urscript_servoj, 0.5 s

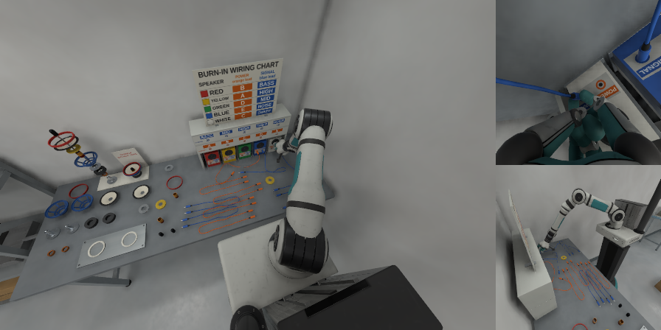R joints 32 63 86 -77 -20 56, 706 -307 48, 63 -1 -77, 77 -9 63, 22, tips 0 35 66, -13 14 88, 9 2 139, -12 3 140, 16 4 81. Torso joints 780. Base. Camera 14 160 919, 57 -20 -80, -33 -94 0
servoj([0.5592, 1.1030, 1.5041, -1.3434, -0.3414, 0.9710])
rq_move(219)
set_thumb([0.000, 0.035, 0.066])
set_index([-0.013, 0.014, 0.088])
set_middle([0.009, 0.002, 0.139])
set_ring([-0.012, 0.003, 0.140])
set_little([0.016, 0.004, 0.081])
set_torso([0.780])
set_base([0.000, 0.000, 0.0000])

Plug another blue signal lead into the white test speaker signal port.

servoj([0.5596, 1.1015, 1.5049, -1.3443, -0.3416, 0.9718])
rq_move(202)
set_thumb([0.000, 0.032, 0.093])
set_index([0.006, -0.002, 0.024])
set_middle([0.016, 0.018, 0.143])
set_ring([-0.016, 0.018, 0.142])
set_little([-0.005, 0.005, 0.020])
